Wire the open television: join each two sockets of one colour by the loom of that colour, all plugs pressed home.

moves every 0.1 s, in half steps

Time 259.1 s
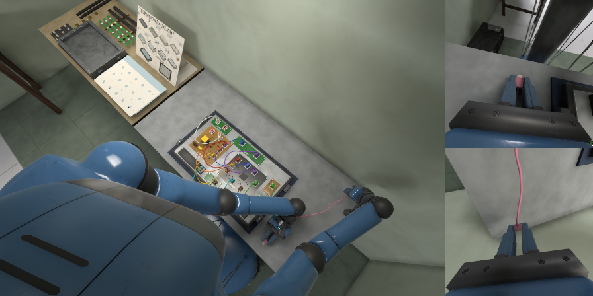C566 R628770306501590543427471562017e559716240 L532787255450567445426500567017e488717287

R514500494500510503500 L506490505
R531498487502520507500 L515474514
R546492483503528511500 L531456526498502490500
R556486481505534513500 L547448538495506482500
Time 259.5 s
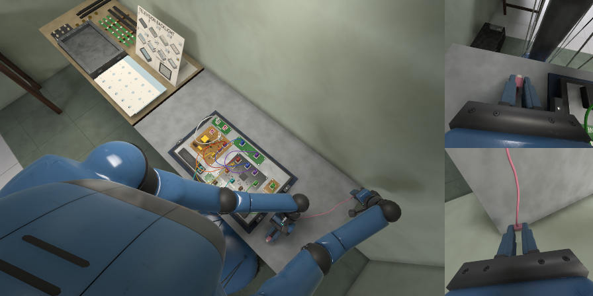C566 R635769303503590544440466572017e562713240 L537781259453569445427505568017e488717289

R559478481503534511500 L560446553493508472500
R555474482505532510500 L569444564493510463500
R549472485505530510500 L571444571493512458500
R543472488505526510500 L565444574491514456500
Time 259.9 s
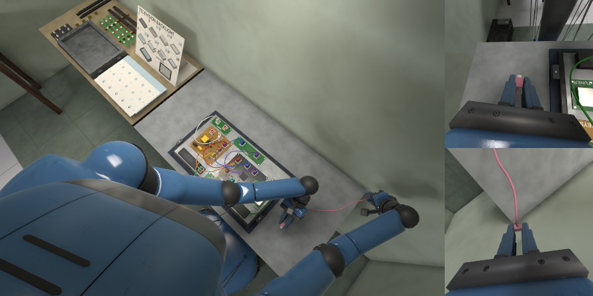C566 R647763300506588546462459583017e570707239 L552769273469576443437528573017e491714295

R538470491506524511500 L557446580493514455500
R534472493506524511500 L549446586493514455500
R525472496506524511500 L539446590494514454500
R517472499506522511500 L528446594494514454500
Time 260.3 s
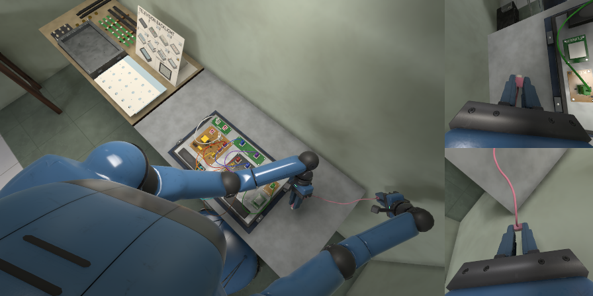C566 R654757299507587550481452586017e576701239 L563756293491580441460551576017e492713303

R506474503508520512500 L516450597494514454500
R495476509508518515500 L509452599495516452500
R482476516509518517500 L501456602497516453500
R471476522509518517500 L493460602501516455500
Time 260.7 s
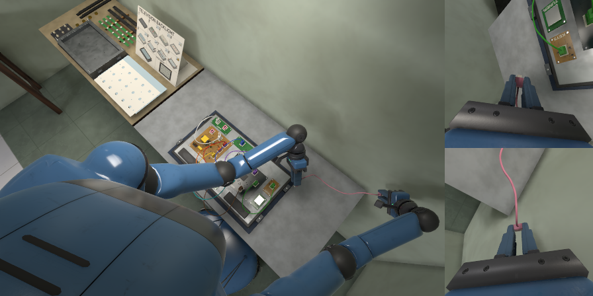C566 R652752301505584554500446584017e576701239 L564746315512578438490563577017e488713314

R457480529509516519500 L483466601504518455500
R449478535509514522500 L474470601504520455500
R439478539511514524500 L466476602508520456500
R432478544511514524500 L460482599511518456500
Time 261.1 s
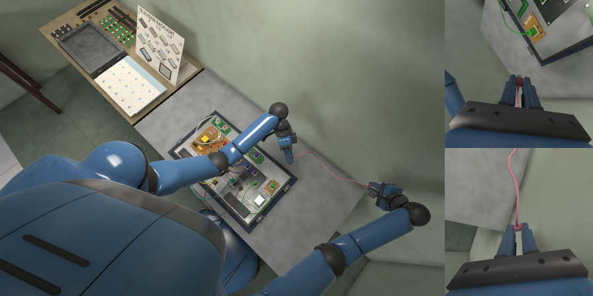C566 R642748308499581559516442580017e570706239 L559741335528574439519559579017e481713323

R432480541508512521500 L459486585511516461500
R439482533508510518500 L463488572510514468500
R451486526506506514500 L471492552509512476500
R468492517505504510500 L479494535508508483500
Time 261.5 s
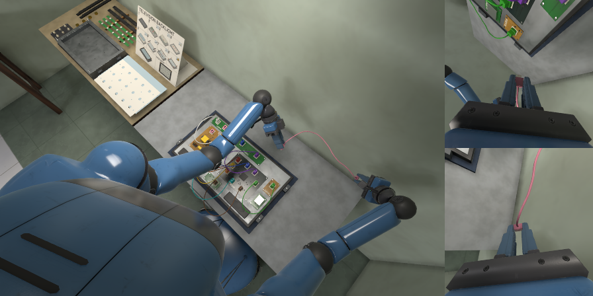C566 R629744316493577564530441575017e564712240 L551738351539570440541545579017e475714330

R483496509503502506500 L491498516
L499500504
L500500500500500500500
hold
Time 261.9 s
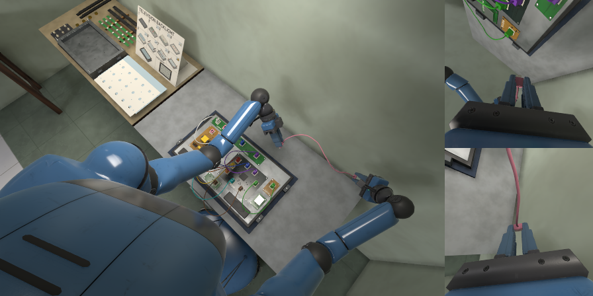C566 R627744317492576565533441574017e563712240 L550738354541569441544542580017e474714331

hold
L500498500 B500501501
B498508505
B494519512
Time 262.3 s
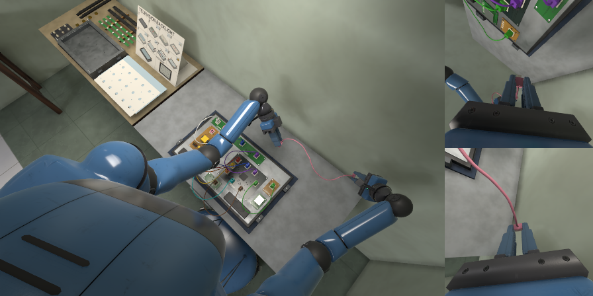C566 R626744318491576565532440574017e562712242 L549738355541570441543542580017e472714331

B490530519
R489492506499500499500 B488539524
B486545528
R492496503 B484548531
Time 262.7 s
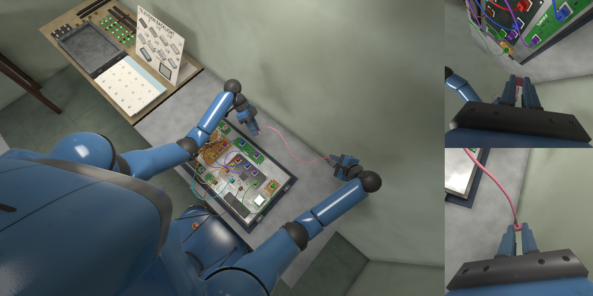C566 R600744341486576564526441576017e546712257 L521738371546569445536542583017e450714340

B484548531
B486545529
B487539526
B489532522
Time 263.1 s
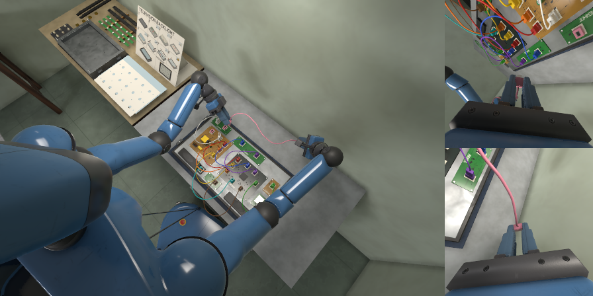C566 R575743360481576562520441578017e525712274 L493738383550569448530542586017e422714348

B493524516
B497513509
hold
hold
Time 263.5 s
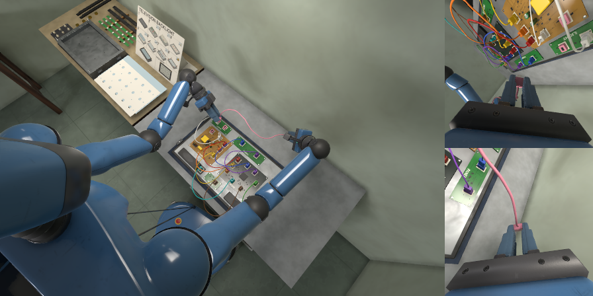C566 R564743367480576562517441579017e517712279 L482738388552569450527542586017e412714350

hold
hold
hold
hold
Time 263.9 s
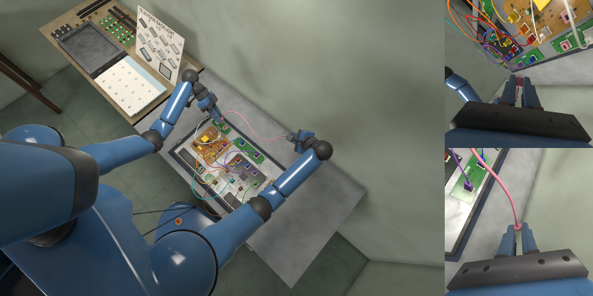C566 R566744366479576562517441579017e518712279 L483738387552569450527542587017e413714350

hold
hold
hold
hold
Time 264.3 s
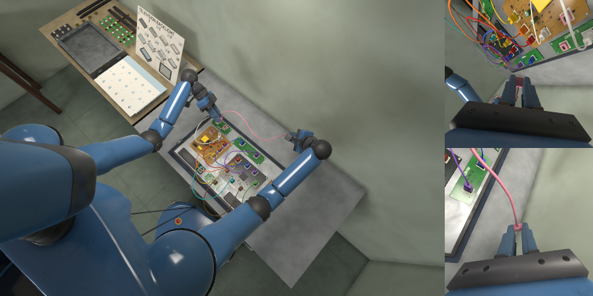C566 R566744367479576562517441579017e518712279 L483738388552569450527542587017e412714350

hold
hold
R478496509500502503500 L489500506504502496500
R455496519500504508500 L479500514511506491500
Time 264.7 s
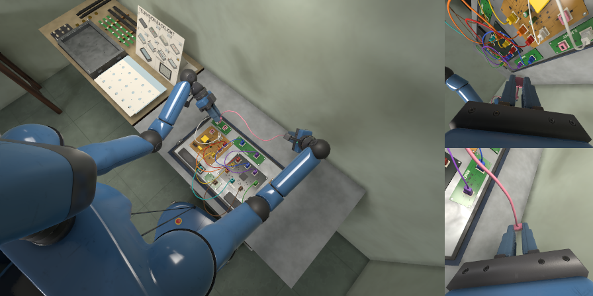C566 R562743368479575562519441578017e517713279 L482738388553569451529540587017e412714350

R433496525500506511500 L470502521517510488500
R415494530501508514500 L464504524522512485500
R401492534501510517500 L460504526525514485500
R392494534502510518500 L459504527526516483500
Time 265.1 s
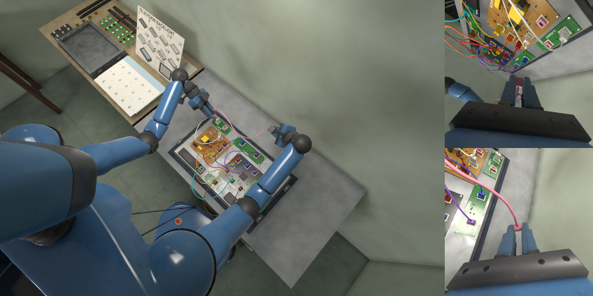C566 R543742375475573564531444577017e508718279 L474739394556571458541521589017e407716349

R390496534501510520500 L461506527526516483500
R391496533499510518500 L464508524525516485500
R392500534499510518500 L464510521525516485500
R392504534498510520500 L467514518525516485500
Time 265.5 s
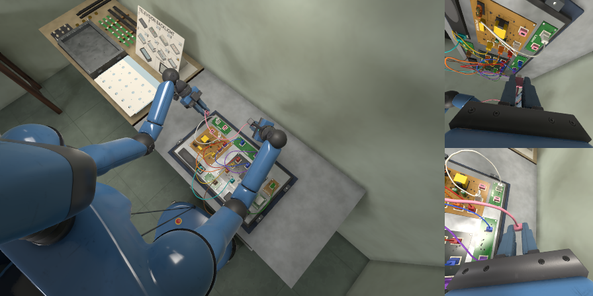C566 R519742383470569566545450574017e497722279 L466741399560571464553498585017e402718349

R394512532498512520500 L472520515526516486500
R397520532497514521500 L475528512525518488500
R404538531492516523500 L486540503524520486500
R415554533488516525500 L498554493521520489500
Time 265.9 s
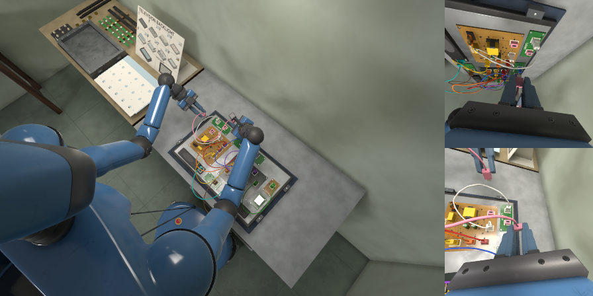C566 R497749390466567566561462570017e489725279 L461749401563571468563477574017e399721346

R439570536480514528500 L516570485507516501500
R465576538471510531500 L530576482492512512500
R483564536471506528500 L533562485482506519500
R494544530477502522500 L526544489480502522500
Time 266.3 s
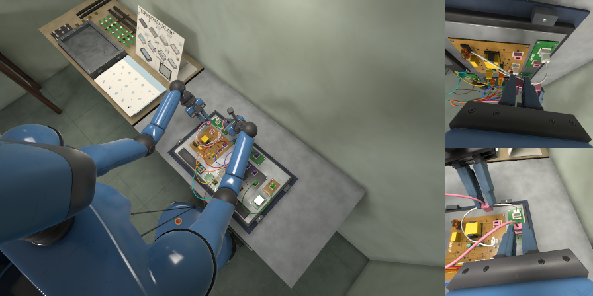C566 R489764398455570555570490570017e489719289 L467763398553574458571488570017e403718348

R499524518482500516500 L515526490482500519500
R499512510488500510500 L508514488488498513500
R497502503495500506500 L502504491493498507500
R499498499 L500500497
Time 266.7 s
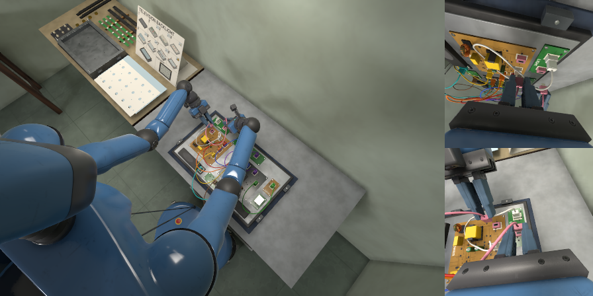C566 R489766401450571550571500571017e492712297 L469766396547574453570501571017e407715352

hold
hold
hold
hold
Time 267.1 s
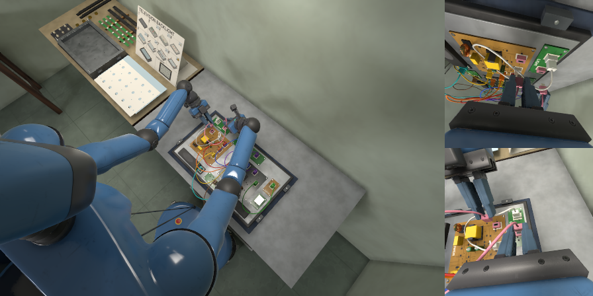C566 R489766401450570550571500571017e492712297 L469766396547574453570500571017e407714352

hold
R497498500 L496498499
hold
hold
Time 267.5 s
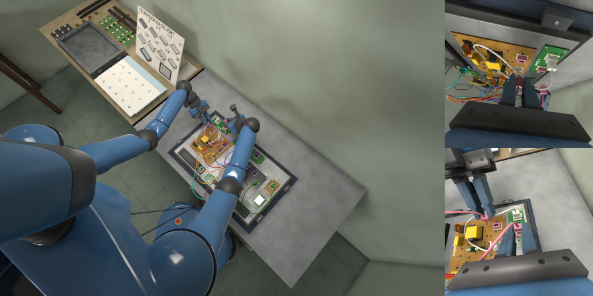C566 R489766401450570550571500571017e492712297 L469766396547574453570500571017e407715352

hold
hold
L500500500
R499500499
R496514496 L498502496501502499500
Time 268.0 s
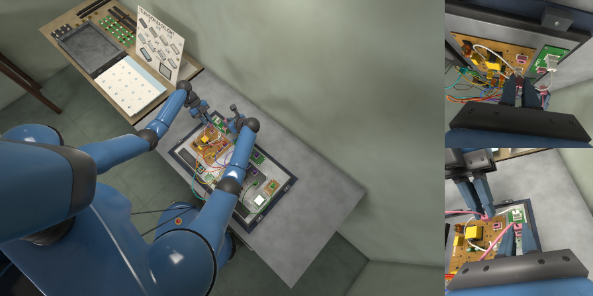C566 R489766401450570550571500571017e492712297 L469766396547574453570500571017e407714352

R493528493 L495504490503502500500
R494522495 L495512490
R497508497 L498520496
L500524500
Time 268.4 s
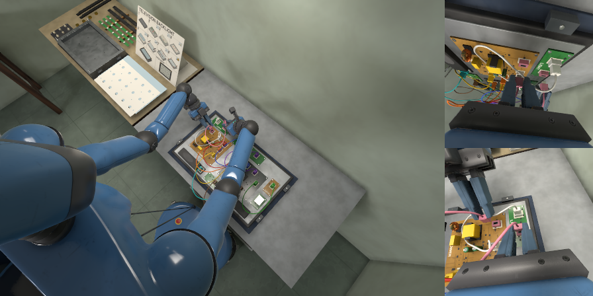C566 R488770400450570550571500571017e492713296 L468770395547575453571500570017e406716350

L500524500
L500518503
L502512504
L502508507
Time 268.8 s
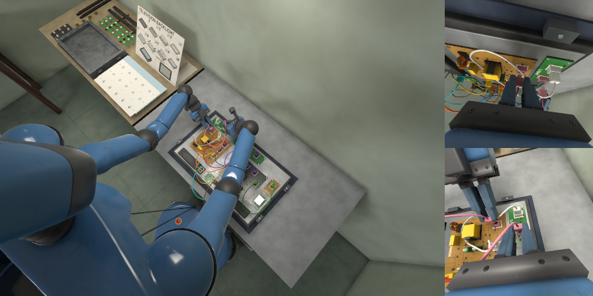C566 R488770400450570550571500571017e492713296 L468773395547575453571500570017e407715352

R501500499 L502508507
R501510499
R500522500 L500504500
R500522500 L500504500
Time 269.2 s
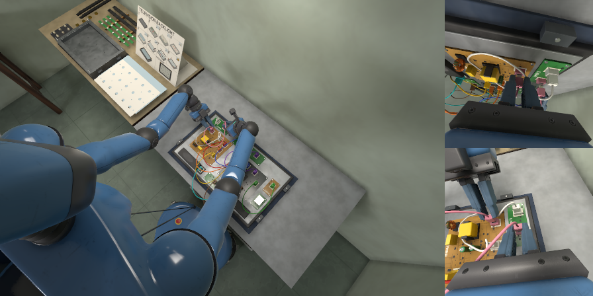C566 R488774400450570550571500571017e492712297 L468775396547575453571499570017e408713353

R500514500 L500506500
R499510499 L497506500
R500508500 L497508500
hold
